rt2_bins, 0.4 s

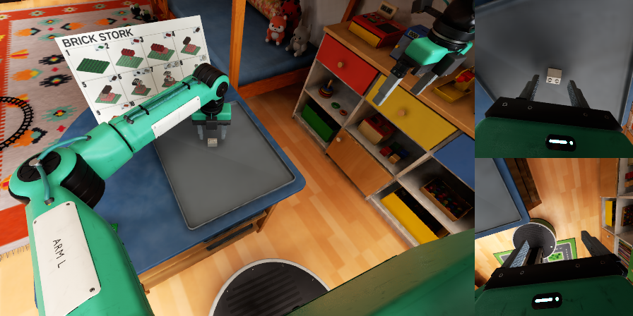R 422 -331 306, 0 0 -100, 0 -100 0, 110. L 643 47 51, 1 -1 -100, -31 -95 0, 60. Base. Camera 199 184 607, 49 -27 -83, -37 -92 8

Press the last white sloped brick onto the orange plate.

0 128 128 128 128 128 128 0 129 128 116 128 128 128 144 128 128 128
